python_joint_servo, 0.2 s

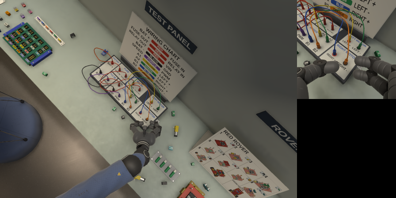R joints 82 74 -97 77 -34 28 143, 877 -648 126, 54 50 -67, 75 -65 11, 28, tips 0 -26 158, 15 25 160, -15 25 160. Torso joints 723. Base. Camera 618 -748 1277, 28 17 -94, 83 -53 15
arm.servo_j([1.425, 1.291, -1.698, 1.352, -0.588, 0.493, 2.496])
arm.gripper.move(0.028)
arm.move_thumb(0.000, -0.026, 0.158)
arm.move_index(0.015, 0.025, 0.160)
arm.move_middle(-0.015, 0.025, 0.160)
torso.move(0.723)
base.move(0.000, 0.000, 0.000)

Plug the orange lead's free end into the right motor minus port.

arm.servo_j([1.479, 1.296, -1.587, 1.388, -0.936, 0.367, 2.269])
arm.gripper.move(0.029)
arm.move_index(0.015, 0.024, 0.160)
arm.move_middle(-0.015, 0.024, 0.160)
